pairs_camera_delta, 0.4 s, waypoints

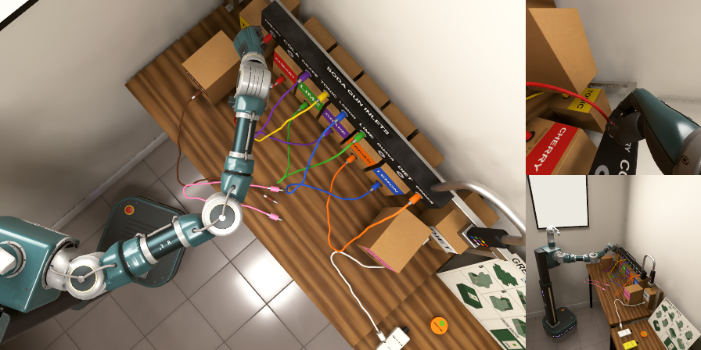R -6 -366 1096, 49 -41 77, -69 -73 5, 0, tips 15 37 124, 16 55 126, 6 43 71, -10 40 63, -21 39 57. Base. Camera 1338, 1 -9 -100

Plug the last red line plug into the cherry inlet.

position x=+11 y=-7 z=-2 thumb thumb_x=+4 thumb_y=+31 thumb_z=-15 index index_x=+7 index_y=-36 index_z=-19 middle middle_x=+0 middle_y=+0 middle_z=-5 ring ring_x=+0 ring_y=+0 ring_z=-4 little little_x=+0 little_y=+0 little_z=-4 | base forward=+0 left=+0 turn_left=+0.1
